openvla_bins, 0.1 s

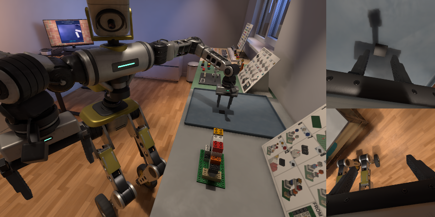R -214 135 345, -1 86 51, -70 36 -61, 110. L 347 -16 944, -1 86 52, -96 -14 22, 48. Base. Camera 520, 1 -86 -51

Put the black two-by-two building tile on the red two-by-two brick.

128 128 128 128 128 128 255 128 133 130 128 128 128 111 128 128 128
